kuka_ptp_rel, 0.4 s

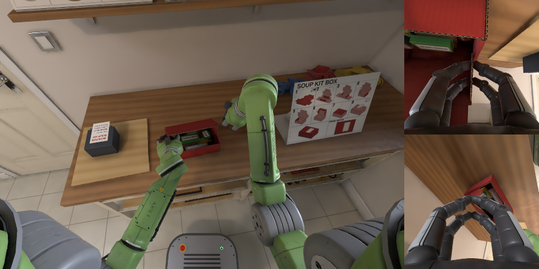R joints -11 -23 78 79 54 -138 -94, 522 -103 244, 45 11 -89, -84 38 -38, 0, tips 18 -6 146, 18 6 146, -18 6 147, -18 -6 147. L joints -25 -50 65 88 -17 -72 -20, 511 141 124, 79 21 -57, -29 95 -5, 0, tips 19 8 146, 18 -6 146, -18 -7 146, -18 7 146. Torso joints 770. Base. Head 0 55. Camera 104 0 746, 57 0 -82, 0 -100 0

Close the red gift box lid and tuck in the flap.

R: PTP_REL {A1 -16.43, A2 -1.51, A3 -5.37, A4 10.13, A5 -10.78, A6 2.02, A7 -10.17}
L: PTP_REL {A1 0.01, A2 0.05, A3 0.00, A4 -0.06, A5 0.01, A6 0.00, A7 -0.01}
